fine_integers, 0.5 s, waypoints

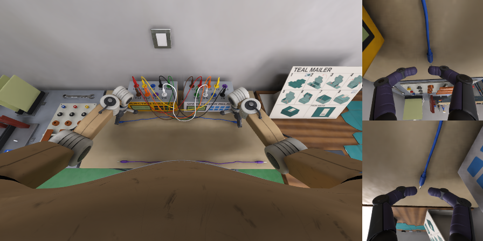R 404 -336 32, -1 -38 -92, 100 -2 0, 20, tips 0 -19 130, 0 18 130. L 423 375 32, 0 48 -87, -100 2 1, 20, tips 0 19 130, 0 -18 131. Base. Head 0 63. Camera 79 0 671, 45 0 -89, 0 -100 0
40436,-33645,3190,20255,19916,-4028,2017,0,-1878,13015,0,1799,13019,42287,37453,3186,-19176,19603,5055,2048,0,1872,13012,0,-1836,13058,0,0,0,-4,10989

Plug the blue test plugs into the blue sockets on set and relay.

40426,-33464,2567,21151,18982,-4326,2059,0,-1872,13015,0,1797,13027,41272,37336,2874,-19799,18962,5130,2029,0,1907,13000,0,-1821,13047,19,-4,-1,-28,10968
